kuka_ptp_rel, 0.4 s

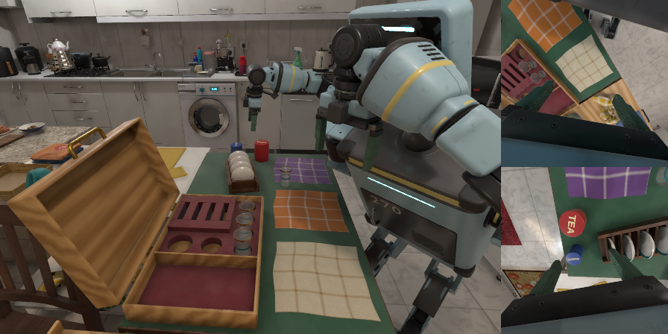R joints 98 139 -57 105 107 -95 2, 140 -675 994, 1 -13 -99, 49 86 -11, 88. L joints 154 -2 -65 81 -61 115 -84, 361 -57 1137, 0 0 -100, 0 100 0, 110. Torso joints 288. Base. Camera 827 260 1386, -52 -72 -46, -81 59 -1

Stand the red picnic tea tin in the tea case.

R: PTP_REL {A1 8.80, A2 1.56, A3 -9.19, A4 -1.77, A5 -2.69, A6 -2.21, A7 1.40}
L: PTP_REL {A1 -0.08, A2 0.02, A3 -0.03, A4 0.10, A5 -0.02, A6 -0.06, A7 0.04}
